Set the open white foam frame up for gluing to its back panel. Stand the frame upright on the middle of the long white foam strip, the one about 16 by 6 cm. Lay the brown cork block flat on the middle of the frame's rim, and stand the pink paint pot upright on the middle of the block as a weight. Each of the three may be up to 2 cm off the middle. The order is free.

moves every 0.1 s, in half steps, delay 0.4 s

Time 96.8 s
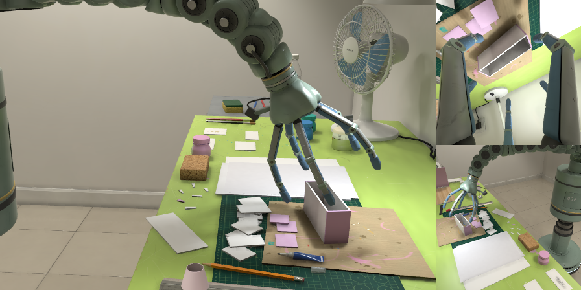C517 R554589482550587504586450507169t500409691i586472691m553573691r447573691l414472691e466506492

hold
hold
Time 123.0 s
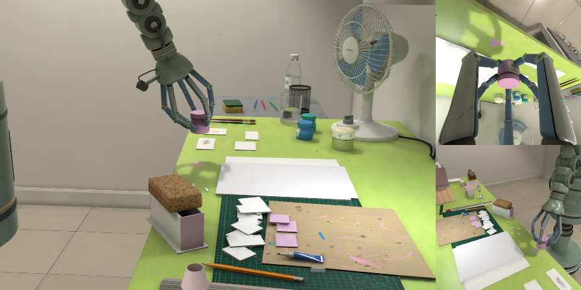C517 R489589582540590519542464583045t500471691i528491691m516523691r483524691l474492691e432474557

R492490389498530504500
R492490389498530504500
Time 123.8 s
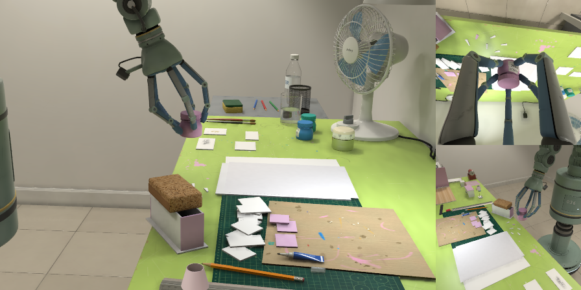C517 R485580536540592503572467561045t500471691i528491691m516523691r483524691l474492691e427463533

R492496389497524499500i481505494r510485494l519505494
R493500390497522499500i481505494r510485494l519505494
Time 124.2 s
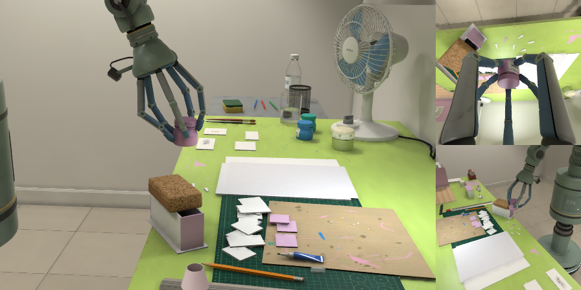C517 R483578512540592494583467546045t500471691i528491691m516523691r483524691l474492691e426461521

R494526427i480505493r509485494l519505494
R497522455i480505493r509485494l519505494
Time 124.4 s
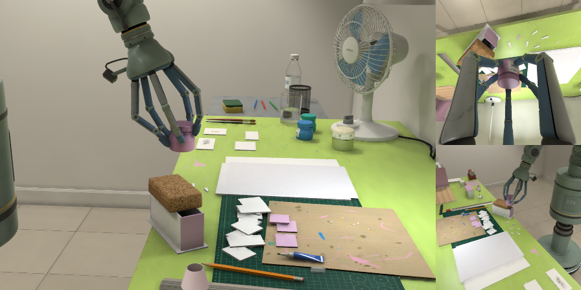C517 R482577500539591491586467538045t500471691i528491691m516523691r483524691l474492691e425460514

R499512479i480504493r509484494l519505494
Ri480504493r509484494l519505494
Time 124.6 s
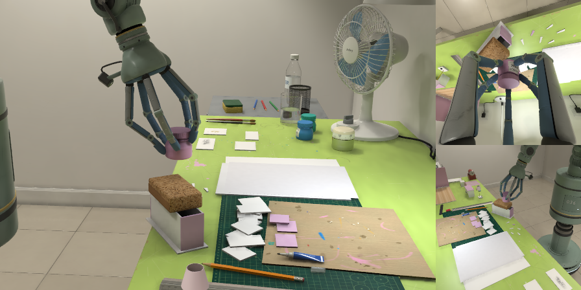C517 R481578488539591488588467533045t500471691i528491691m516523691r483524691l474492691e425461506

Ri480504493r509484494l519504494
Ri480504494r509484495l519504495
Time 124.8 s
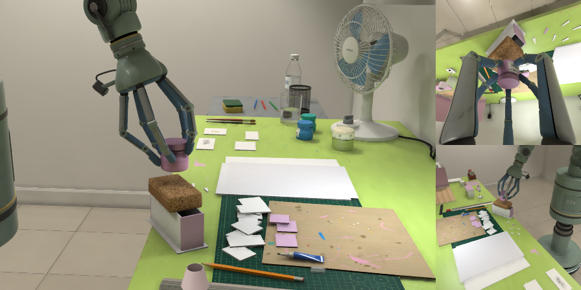C517 R480581480539591487589467531045t500471691i528491691m516523691r483524691l474492691e425463499

R500502500i480504494r509484495l519504495
R502512499i480504493r509484494l519504494
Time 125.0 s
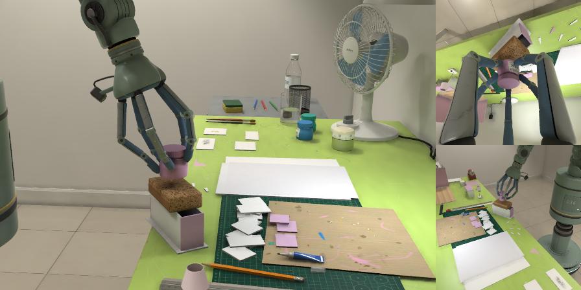C517 R480582477539591486589467531045t500471691i528491691m516523691r483524691l474492691e426464497

R502518499i480504494r509484495l519504494
R502520499i480504494r509484495l519504494
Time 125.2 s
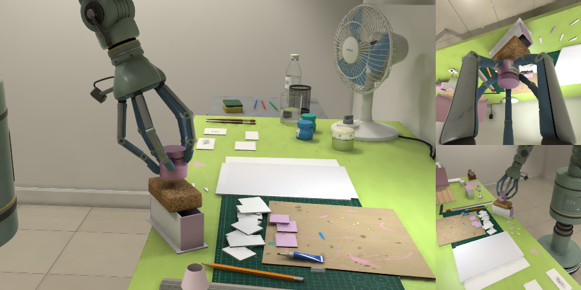C517 R480582477539591486589467531045t500471691i528491691m516523691r483524691l474492691e426464497

R500514500i480504494r509484495l519504494
R500506500i480504494r509484495l519504494
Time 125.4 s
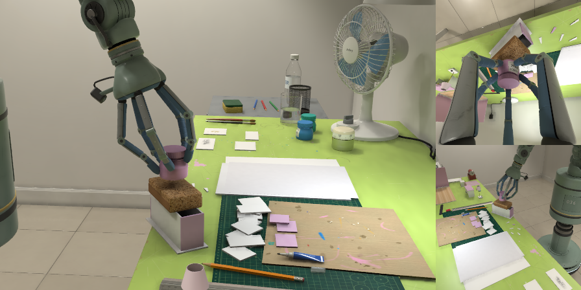C517 R480582477539591486589467531045t500471691i528491691m516523691r483524691l474492691e426465497

Ri480504494r509484495l519504494
Ri480504494r509484495l519504494
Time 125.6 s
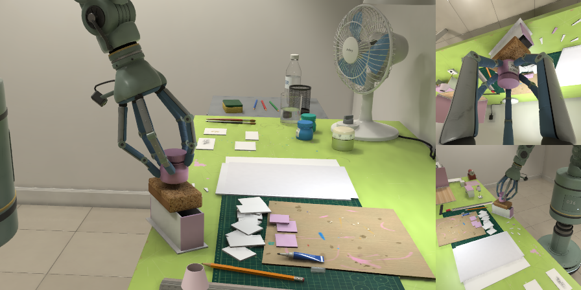C517 R480584477539591486589467531045t500471691i528491691m516523691r483524691l474492691e427466496

Ri480504494r509484495l519504494
R500502500t500509498i488502497m493489497r505490497l512502497
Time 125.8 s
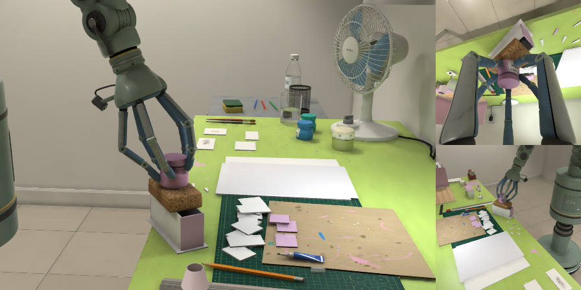C517 R480586477539591486589467531045t500471691i528491691m516523691r483524691l474492691e428467496

Rt500501500i498500500m499498500r501498500l502500500
Rt500499500i501500500m500501500r500501500l499500500
Rt500499500i501500500m501501500r499501500l499500500
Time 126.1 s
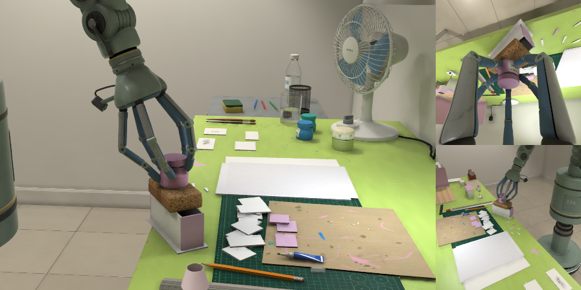C517 R480586477539591486589467531046t500470691i529491691m517523691r482524691l474491691e428467496

Rt500498500i502500500m501501500r499501500l498499500
Rt500498500i502499500m501502500r499502500l498499500
Rt500493500i507498500m505507500r496506500l491497500
Rt500489500i511496500m507510500r493509500l488496500
Ri508497500r495507500
hold
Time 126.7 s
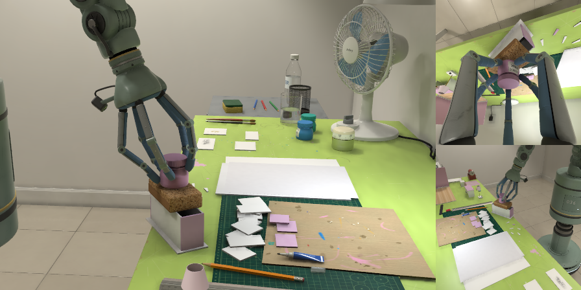C517 R480586477539591486589467531051t500468692i531490691m518525692r481526691l471491692e428468496

hold
hold
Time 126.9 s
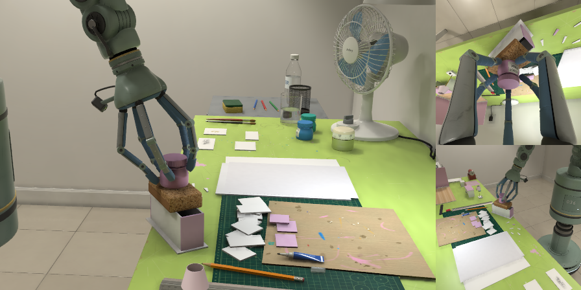C517 R480586477539591486589467531060t500464692i535489691m521529692r478530691l466489692e428468496

R500492500
R500470500
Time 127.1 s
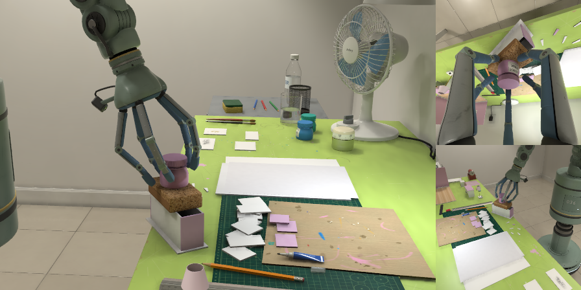C517 R480586477539591486589467531073t500457692i541487691m525534692r475534691l460487692e428468496

R498446501
R493424504
R487412505
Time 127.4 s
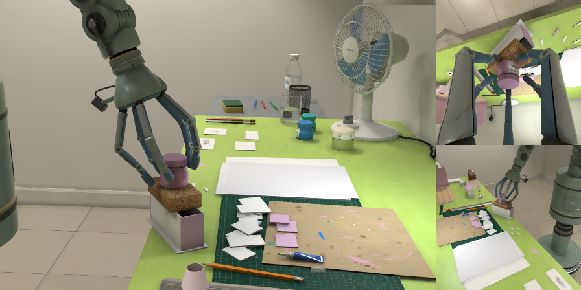C517 R480586477539591486589467531073t500457692i541487691m525535692r475535691l459487692e428468496

R475412508
R468422510
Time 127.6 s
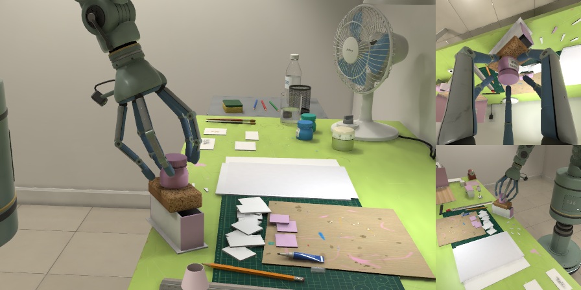C517 R480582477539591486589467531074t500457692i541487691m525535692r475535691l459487692e427466497

R469442511
R479462508
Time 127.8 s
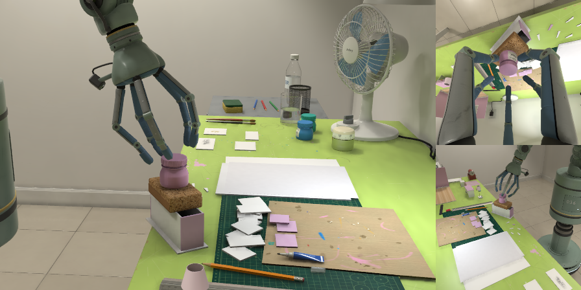C517 R479573477539591486589466531074t500457692i541487691m525535692r475535691l459487692e423460499

R489486504
hold
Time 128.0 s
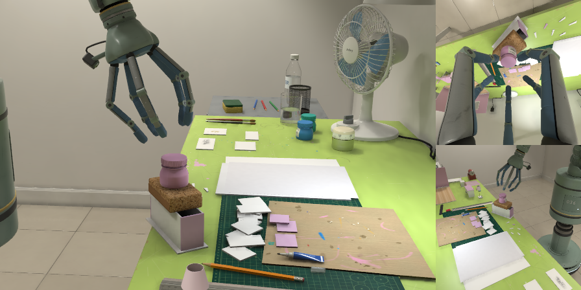C517 R476564478539591486589466531074t500457692i541487691m525535692r475535691l459487692e416453501

hold
hold
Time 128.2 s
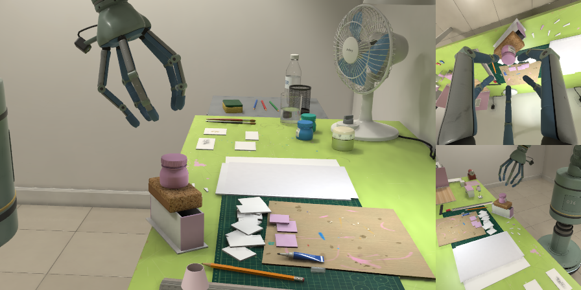C517 R473559480540591486589466531074t500457692i541487691m525535692r475535691l459487692e411449503

hold
hold
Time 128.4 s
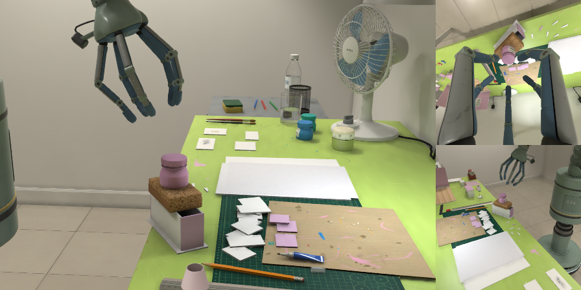C517 R472558480539591486589467531074t500457692i541487691m525535692r475535691l459487692e409447504

hold
hold
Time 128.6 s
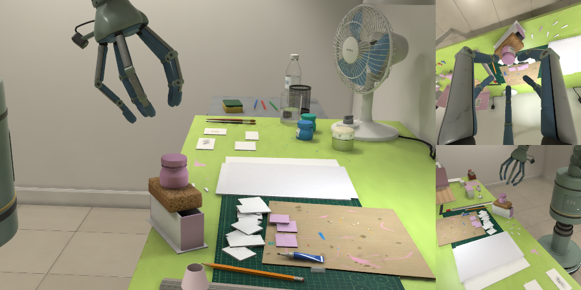C517 R472558480539591486589467531074t500457692i541487691m525535692r475535691l459487692e409447504

hold
hold
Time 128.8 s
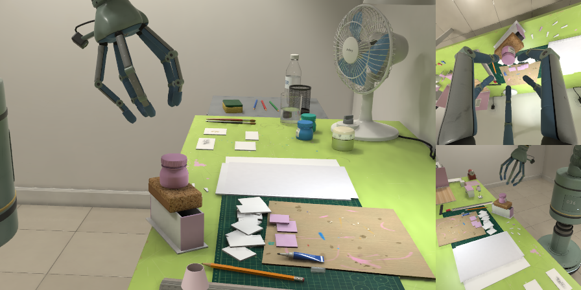C517 R472558480539591486589467531074t500457692i541487691m525535692r475535691l459487692e409447504

hold
hold
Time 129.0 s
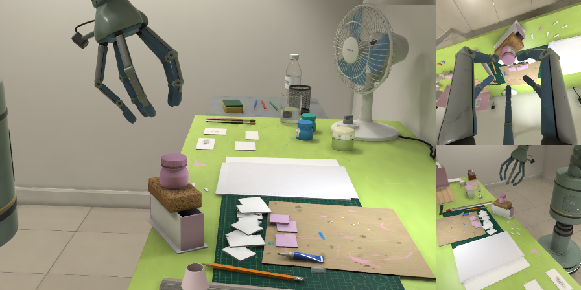C517 R472558480539591486589467531074t500457692i541487691m525535692r475535691l459487692e409447504

hold
hold
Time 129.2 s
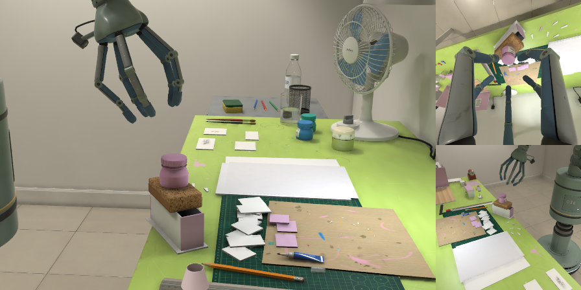C517 R472558480539591486589467531074t500457692i541487691m525535692r475535691l459487692e409447504

done
